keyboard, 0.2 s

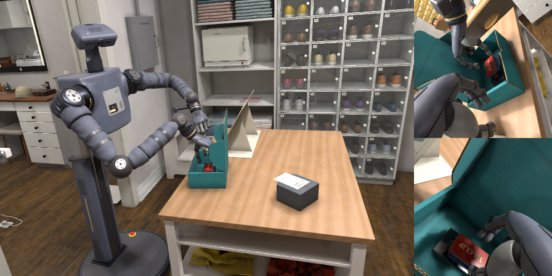R -45 596 1293, 0 100 0, 100 0 4, 48, tips 15 15 124, 24 78 125, 7 79 125, -10 40 66, -22 39 59. L -63 560 1492, 26 96 -10, -13 13 98, 30, tips 15 -24 124, 24 -70 125, 6 -70 125, -10 -40 66, -22 -39 60. Base. Camera 1523, -3 36 93, 100 7 0

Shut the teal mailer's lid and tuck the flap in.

R> a14 r25 s10 q6 l1
